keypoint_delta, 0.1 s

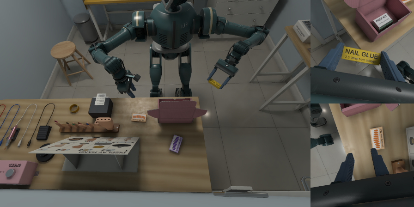R -156 682 460, 24 97 -2, -6 -1 -100, 35. L 300 713 530, -52 70 -49, -68 2 74, 74. Base. Camera 892, -5 87 49, 100 5 0

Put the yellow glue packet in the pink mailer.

R538494458496501502498501501 L465509509504495481507496496 B500500500
